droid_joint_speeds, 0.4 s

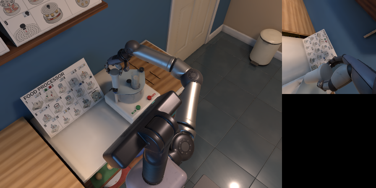R joints 126 63 60 84 -68 -58 -11, 565 -282 384, 0 0 -100, 89 45 0, 45, tips 12 10 104, 20 68 105, 5 68 105, -8 36 47. Torso joints 840. Base. Camera -90 198 1257, 42 -43 -80, -71 -70 0

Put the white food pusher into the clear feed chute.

[0.08, 0.08, 0.10, -0.63, 0.23, -0.50, -0.72, 0.62, 0.000, 0.000, 0.000, 0.000, 0.000, 0.000, 0.000, 0.000, 0.000, 0.000, 0.000, 0.000, -0.001, 0.000, 0.000, 0.000]
